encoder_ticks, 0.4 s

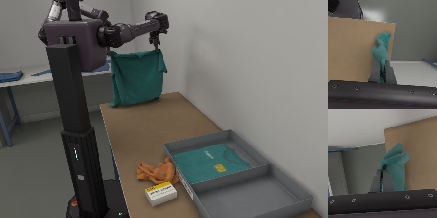R joints 104 45 -99 80 -67 -2 3, 667 -251 1244, 45 8 -89, -74 -53 -42, 3. L joints 134 12 -121 108 -64 26 128, 453 47 1247, 14 10 -99, 79 58 17, 8. Torso joints 936. Base. Camera -1268 -967 1645, 86 30 -40, 31 -95 -5
3227,2558,919,2963,1281,2021,2081,3,3571,2180,669,3280,1323,2349,3501,8,936,0,0,2048

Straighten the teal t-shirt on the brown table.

3190,2581,891,2984,1287,2013,2064,3,3499,2153,669,3306,1360,2289,3565,8,935,0,0,2048
